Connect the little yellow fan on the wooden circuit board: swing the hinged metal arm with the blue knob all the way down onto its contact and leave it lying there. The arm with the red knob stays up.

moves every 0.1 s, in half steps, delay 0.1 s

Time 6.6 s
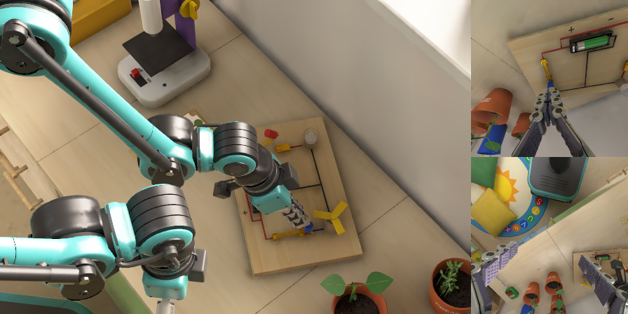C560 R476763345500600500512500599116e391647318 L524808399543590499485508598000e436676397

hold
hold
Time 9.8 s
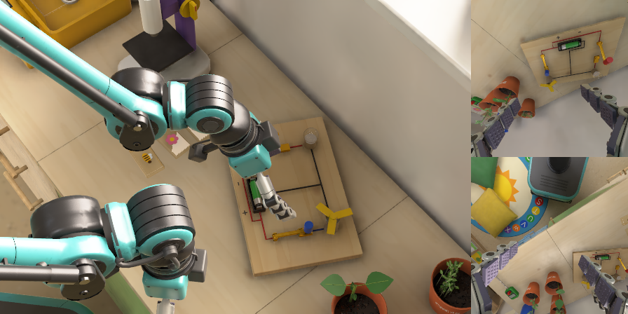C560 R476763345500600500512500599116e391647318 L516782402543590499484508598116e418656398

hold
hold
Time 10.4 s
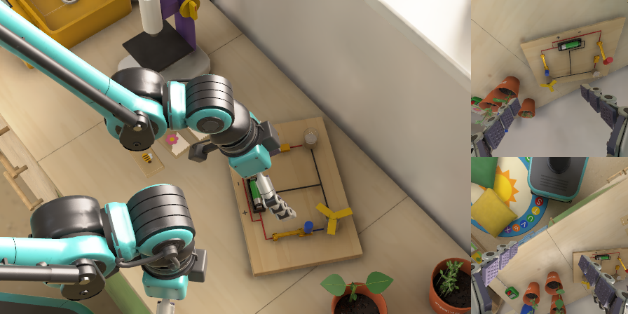C560 R476763345500600500512500599116e391647318 L516782402543590499484508598116e418656398

hold
hold
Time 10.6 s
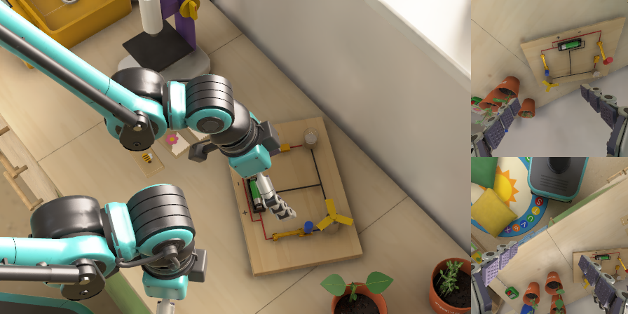C560 R476763345500600500512500599116e391647318 L516782402543590499484508598116e418656398

hold
hold
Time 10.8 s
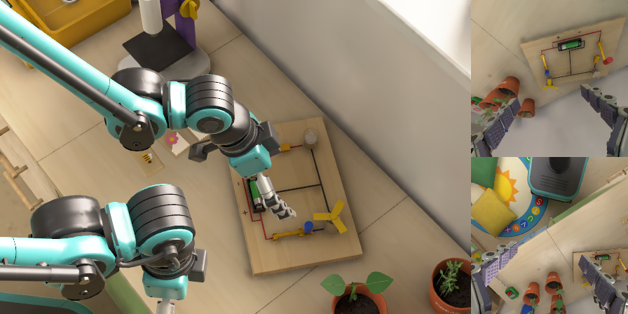C560 R476763345500600500512500599116e391647318 L516782402543590499484508598116e418656398

hold
hold
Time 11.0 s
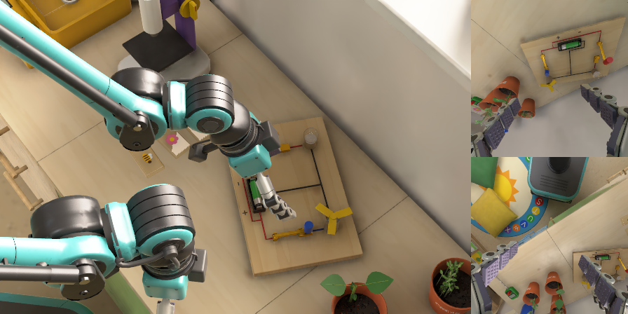C560 R476763345500600500512500599116e391647318 L516782402543590499484508598116e418656398

hold
hold
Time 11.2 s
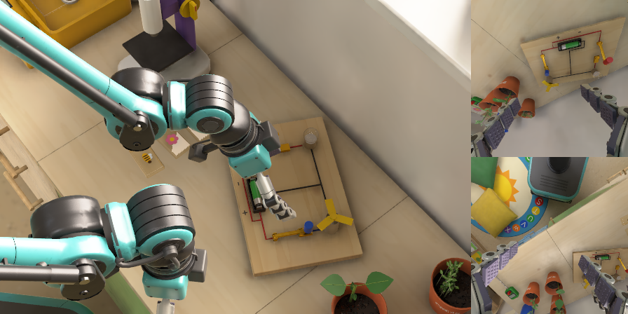C560 R476763345500600500512500599116e391647318 L516782402543590499484508598116e418656398

hold
hold
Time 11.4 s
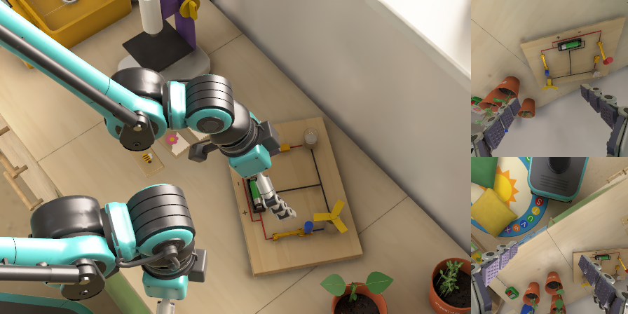C560 R476763345500600500512500599116e391647318 L516782402543590499484508598116e418656398

hold
hold
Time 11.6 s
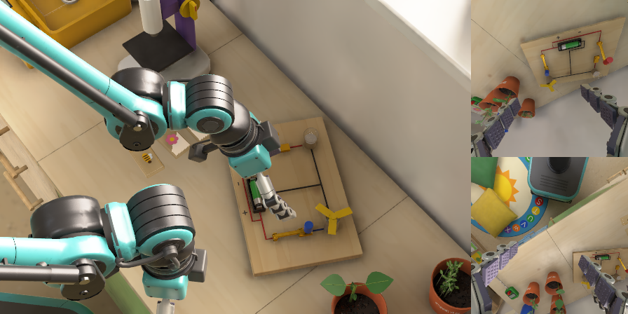C560 R476763345500600500512500599116e391647318 L516782402543590499484508598116e418656398

hold
hold
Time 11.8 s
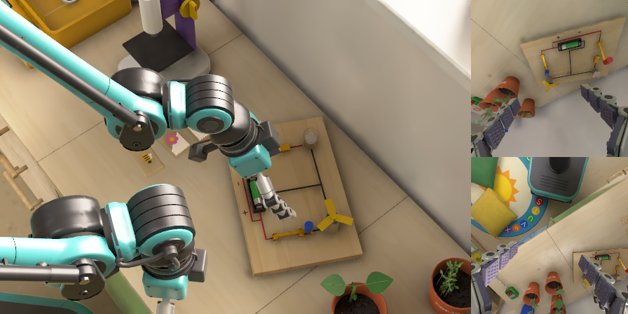C560 R476763345500600500512500599116e391647318 L516782402543590499484508598116e418656398

hold
hold
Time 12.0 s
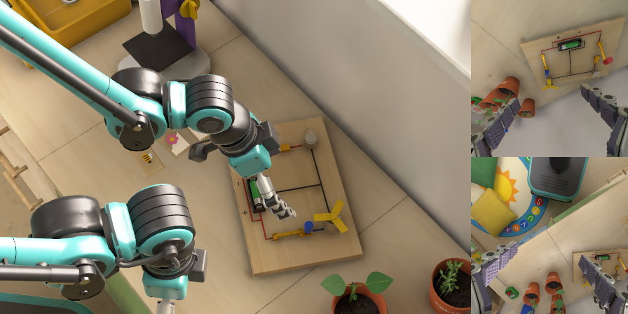C560 R476763345500600500512500599116e391647318 L516782402543590499484508598116e418656398

hold
hold
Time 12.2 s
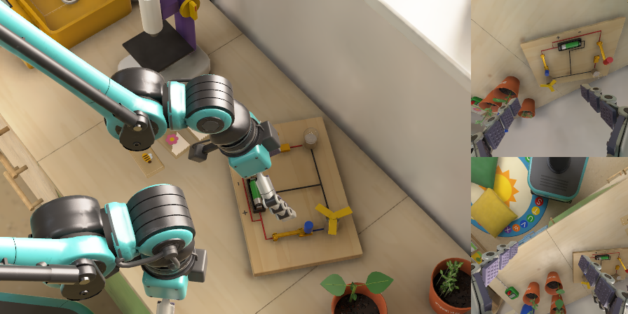C560 R476763345500600500512500599116e391647318 L516782402543590499484508598116e418656398

hold
hold
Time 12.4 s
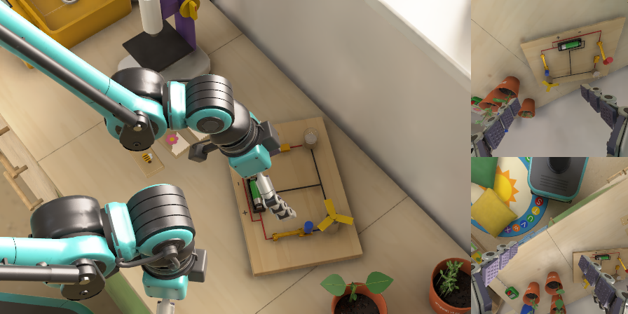C560 R476763345500600500512500599116e391647318 L516782402543590499484508598116e418656398

hold
hold
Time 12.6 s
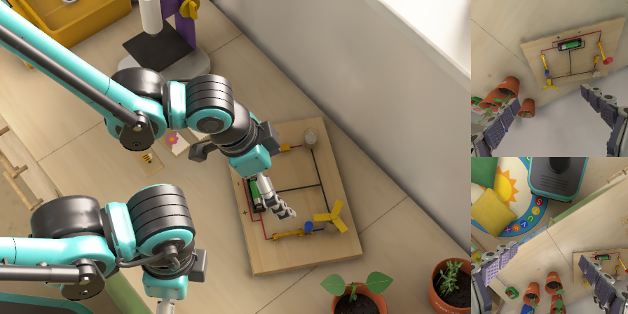C560 R476763345500600500512500599116e391647318 L516782402543590499484508598116e418656398

hold
hold
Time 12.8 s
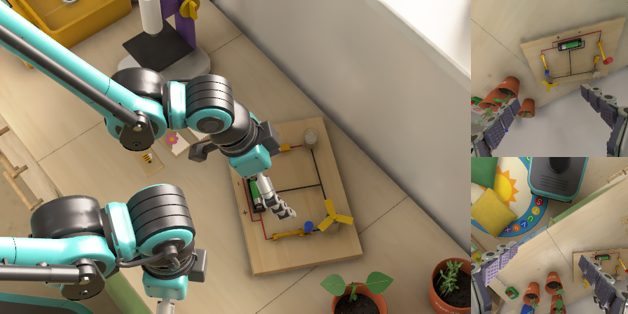C560 R476763345500600500512500599116e391647318 L516782402543590499484508598116e418656398

done
